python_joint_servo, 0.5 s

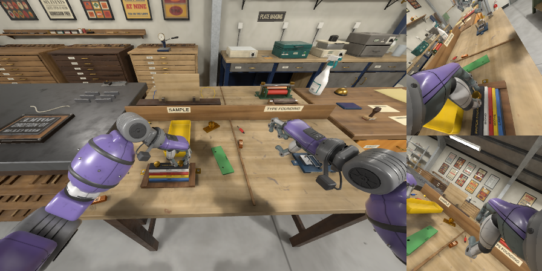R joints 14 48 10 132 51 -41 6, 479 -231 1054, 57 25 -79, 72 32 62, 28, tips 16 17 107, 16 76 108, 6 43 74, -10 40 66. L joints 54 30 -29 110 59 -86 -19, 467 84 947, -1 0 -100, -46 89 1, 18, tips 15 -27 125, 24 -60 126, 6 -60 126, -10 -40 66. Torso joints 469. Base. Head 0 42. Camera 152 0 1364, 74 0 -67, 0 -100 0
right.servo_j([0.239, 0.843, 0.170, 2.310, 0.888, -0.716, 0.097])
right.gripper.move(0.028)
right.move_thumb(0.016, 0.017, 0.107)
right.move_index(0.016, 0.076, 0.108)
right.move_middle(0.006, 0.043, 0.074)
right.move_ring(-0.010, 0.040, 0.066)
left.servo_j([0.939, 0.519, -0.501, 1.917, 1.037, -1.494, -0.330])
left.gripper.move(0.018)
left.move_thumb(0.015, -0.027, 0.125)
left.move_index(0.024, -0.060, 0.126)
left.move_middle(0.006, -0.060, 0.126)
left.move_ring(-0.010, -0.040, 0.066)
torso.move(0.469)
base.move(0.000, 0.000, 0.000)
head.move(-0.002, 0.732)

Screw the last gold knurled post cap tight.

right.servo_j([0.238, 0.843, 0.171, 2.309, 0.890, -0.715, 0.096])
right.move_index(0.016, 0.077, 0.108)
right.move_ring(-0.010, 0.040, 0.065)
left.servo_j([1.067, 0.499, -0.563, 1.707, 1.310, -1.593, -0.804])
left.gripper.move(0.001)
left.move_thumb(0.016, -0.045, 0.120)
left.move_index(0.023, -0.054, 0.123)
left.move_middle(0.006, -0.054, 0.122)
left.move_ring(-0.010, -0.041, 0.061)
